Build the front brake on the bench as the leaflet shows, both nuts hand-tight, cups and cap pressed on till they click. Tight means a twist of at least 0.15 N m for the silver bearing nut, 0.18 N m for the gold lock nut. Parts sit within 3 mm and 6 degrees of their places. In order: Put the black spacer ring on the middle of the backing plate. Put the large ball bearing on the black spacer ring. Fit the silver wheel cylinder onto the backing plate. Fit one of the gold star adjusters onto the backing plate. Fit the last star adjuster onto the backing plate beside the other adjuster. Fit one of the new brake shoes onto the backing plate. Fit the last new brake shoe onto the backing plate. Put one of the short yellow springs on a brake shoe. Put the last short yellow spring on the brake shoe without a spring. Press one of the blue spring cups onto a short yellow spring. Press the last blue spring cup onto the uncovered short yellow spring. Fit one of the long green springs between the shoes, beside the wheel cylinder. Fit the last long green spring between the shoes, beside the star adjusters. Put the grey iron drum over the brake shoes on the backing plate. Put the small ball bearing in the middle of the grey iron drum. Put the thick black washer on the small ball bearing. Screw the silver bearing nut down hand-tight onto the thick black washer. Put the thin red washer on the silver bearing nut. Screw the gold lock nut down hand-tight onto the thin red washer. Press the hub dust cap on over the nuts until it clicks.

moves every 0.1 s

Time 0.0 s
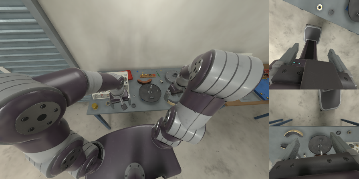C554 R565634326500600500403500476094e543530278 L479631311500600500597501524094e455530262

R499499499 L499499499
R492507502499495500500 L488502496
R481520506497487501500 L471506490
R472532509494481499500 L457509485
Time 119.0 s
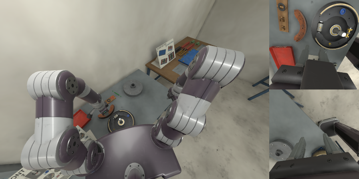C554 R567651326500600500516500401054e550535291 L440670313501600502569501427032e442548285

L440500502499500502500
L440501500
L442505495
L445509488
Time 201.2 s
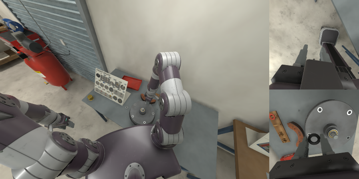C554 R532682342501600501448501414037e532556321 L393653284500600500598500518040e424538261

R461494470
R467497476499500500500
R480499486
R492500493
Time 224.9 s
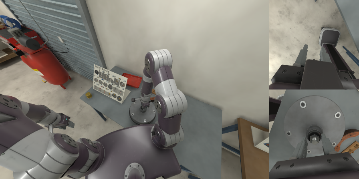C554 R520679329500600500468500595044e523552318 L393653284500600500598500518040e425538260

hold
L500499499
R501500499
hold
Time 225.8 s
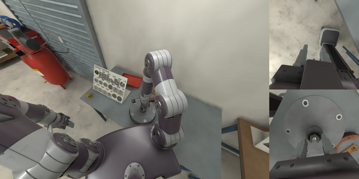C554 R520681329500600500466500594044e523554319 L393653284500600500598500518040e425538260

Re500500499 L501486499e503490498
L501491499e499491501
L500491499e497490502
L500489499e498489501
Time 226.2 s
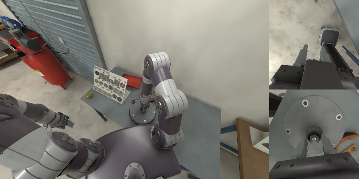C554 R520684329500600500465500594044e523557320 L393651284500600500598500518040e425537260

L501489500e500490500
Le500495501
L501497499
hold
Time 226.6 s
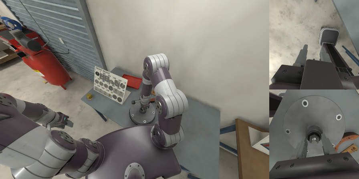C554 R520686329500600500466500594044e522558320 L393650284500600500598500518040e426535260

hold
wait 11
L501500499
R501499499e500499500 L501502499e500503500
R501498499e500499500 L501506499e500508500
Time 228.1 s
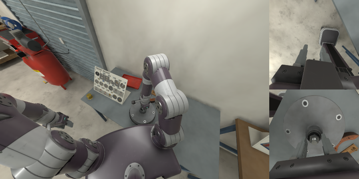C554 R520685329500600500465500594044e523558320 L393650284500600500598500518040e425536260

Re501500499 L501511499e501512499
Re501501497 L501514499e500515500
Re502501495 L500516499e497515502
Re502502494 L501515499e497513502
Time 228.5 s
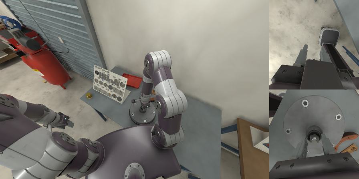C554 R520681329500600500465500594044e523554319 L393652284500600500598500518040e425537260

Re502502493 L501511499e499510501
Re502502493 L501509499e500509500
Re502502493 L501508499e500509500
Re502502493 L500507499e500509500
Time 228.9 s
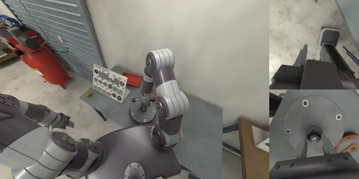C554 R520677329500600500465500594044e524551316 L393653284500600500598500518040e425538260

R501500499e502502493 L500507499e500509500
Re502503493 L501508499e500509500
Re502503493 L501508499e500509500
Re502503493 L501507499e500509500
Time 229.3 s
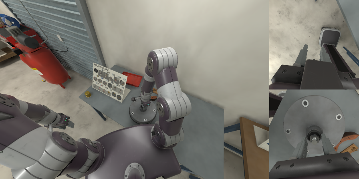C554 R520674329500600500466500594044e525548313 L393653284500600500598500518040e425538260

R501500499e502503493 L501507499e500509500
Re502503494 L501506500e501508499
Re502503494 Le503507498
Re501502495 Le503504497
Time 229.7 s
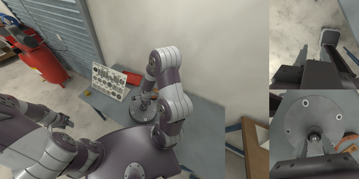C554 R520670329500600500466500594044e526545310 L393652284500600500598500518040e425537260

hold
hold
hold
R500500499500476500492 L500500499
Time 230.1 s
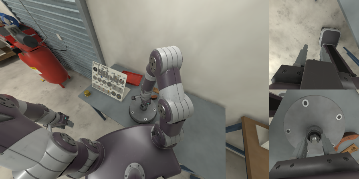C554 R520669329500600500465500594044e526545309 L393651284500600500598500518040e426537260

R500500500501452500500
R500500500501442500500
R500499499500441500500
R501499499500441499500
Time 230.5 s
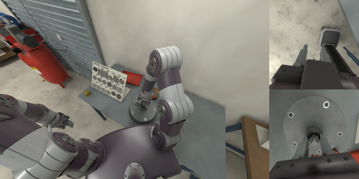C554 R519669329500600500410500544036e526545309 L393651284500600500598500518040e426537260

R501499499500441500500
R501500499500440500500
R501500499500440500500
R501500500500441500500
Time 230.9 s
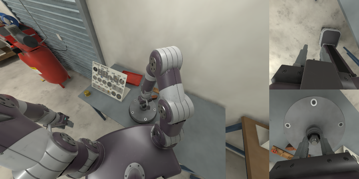C554 R520669329500600500408500460036e526545309 L393651284500600500598500518040e426537260

R501499499500441499500
R501499499500441499500
R500500499500441500500
R500500499500441500500
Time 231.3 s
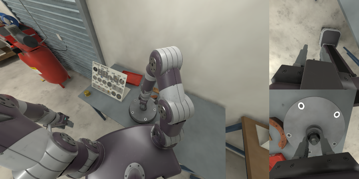C554 R519669329500600500470500405036e526545309 L393651284500600500598500518040e426537260

R501500499500440500500
R501499500500441500500
R501499500500441500500
R501499499501441500500
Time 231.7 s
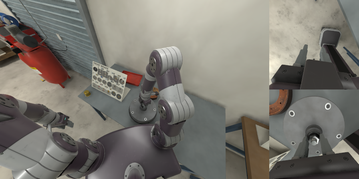C554 R520669329500600499553499415036e526545309 L393651284500600500598500518040e426537260

R500500499501445500475
R500499499500465500500 L501499499
R501499498500487500500
hold
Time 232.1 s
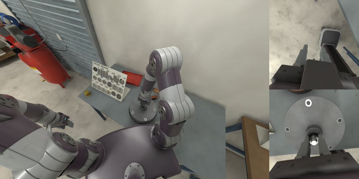C554 R519669329500600500589500454026e526545308 L393651284500600500598500518040e426537259

R501499499500504500500
R501499499499525500500
R501499499500547500500
R501499499500558500500
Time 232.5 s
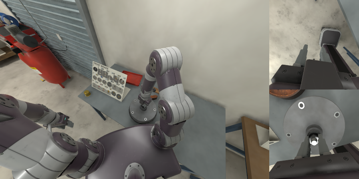C554 R519670329500600500576500435026e526545309 L393651284500600500598500518040e426537259

R501499499500560501500
R501499499500560501500
R501499499500560500500
R501499499500559500500
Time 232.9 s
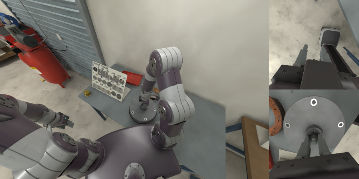C554 R520670329500600500488500401026e526545309 L393651284500600500598500518040e426537259

R501499499500560501500
R501499499500560500500
R501499499500561500500
R501499499500560501500e499500502
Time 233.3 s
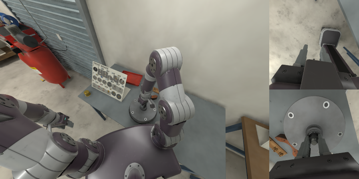C554 R519670329500600500423500437026e526545309 L393651284500600500598500518040e426537259

R501499499500560501500
R501499499500560500500
R501499499500559500500
R501499499500560501500
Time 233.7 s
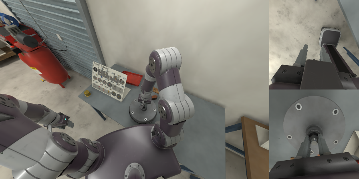C554 R519670329500600500404500529026e526546309 L393652284500600500598500518040e425537260

R501499499500560500500
R501499499500560500500
R501499499500560500500
R501499499500560500500
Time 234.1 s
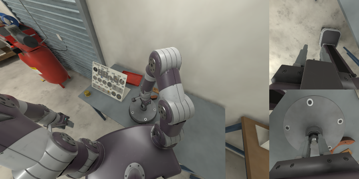C554 R519670329500600500461501592026e526546309 L393652284500600500598500518040e425537260

R501499499501560500500
R501499499501560500500
R501499499500560500500
R501499499500559500500
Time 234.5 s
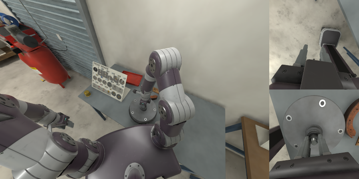C554 R519670329500600499546500589026e526546309 L393652284500600500598500518040e425537260

R501499499501556500500
R501499499501535500500
R501499499500513500500
hold
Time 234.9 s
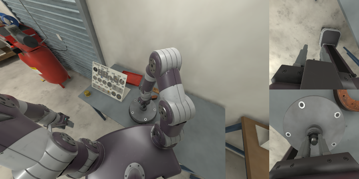C554 R519670329500600499585500553026e526546309 L393652284500600500598500518040e425537260

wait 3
R501499498
hold
hold
R501499498500500500515
R501499498500500500510
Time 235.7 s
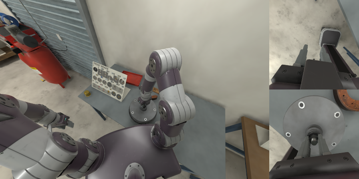C554 R519670329500600499585500553037e526546309 L393652284500600500598500518040e425537260

hold
hold
R501499500500488500500
R501499500500465500500
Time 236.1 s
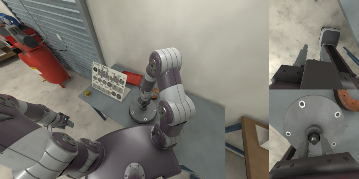C554 R519670329500600499582500558036e526546309 L393652284500600500598500518040e425537260

R501499499501449500500
R501500499500443500500
R500500499500442500500
R500499499500442500500
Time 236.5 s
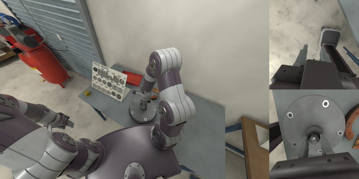C554 R519670329500600500517500599036e526546309 L393652284500600500598500518040e425537260

R501499499500443500500
R501499499500443500500
R501500499500442500500
R501500500500442500500
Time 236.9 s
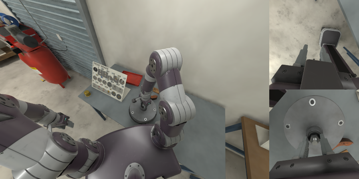C554 R519670329500600500438500578036e526546308 L393652284500600500598500518040e425537260

R501500500500443500500
R500499499500442500500
R500499499500442499500
R501499499500442499500
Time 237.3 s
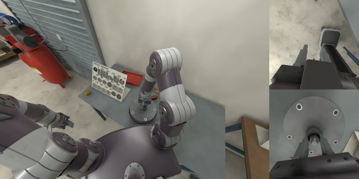C554 R519670329500600500400500507036e526546308 L393652284500600500598500518040e425537260

R501499499500442500500
R501500499500443500500
R501500500500443500500
R501499500500443500500
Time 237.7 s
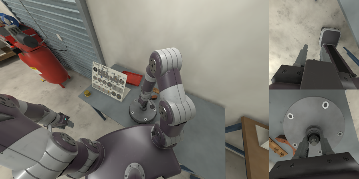C554 R519670329500600500428500430036e526546309 L393652284500600500598500518040e425537260

R501499499500442500500e499499503 Le500501500
R500499499500442499500
R500500499500455499475
R501500499500477500500
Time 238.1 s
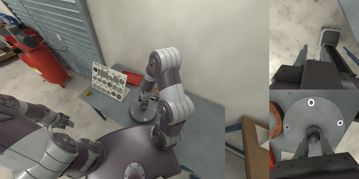C554 R519671329500600500492500400036e525546309 L393652284500600500598500518040e425538260

hold
hold
R501500498500513500500
R501500498500534500500
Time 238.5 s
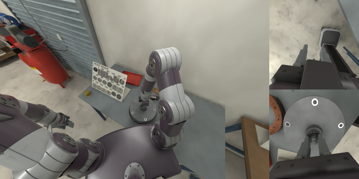C554 R519671329500600500498500400026e526546309 L393652284500600500598500518040e426538260

R501500498500550500500
R501500498500555500500
R501500498500557501500
R501500498500557501500
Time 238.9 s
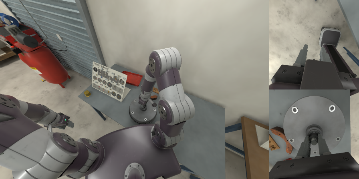C554 R519671329500600500431500428026e526546309 L393652284500600500598500518040e425538260

R501500498500557500500
R501500498500556500500
R501500498500556501500
R501500498500557501500
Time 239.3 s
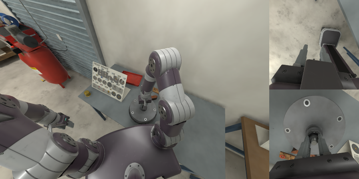C554 R519671329500600500400500501026e526546309 L393652284500600500598500518040e425538260

R501500498500556500500
R501500498500556501500
R501500498500556501500
R501500498500556500500
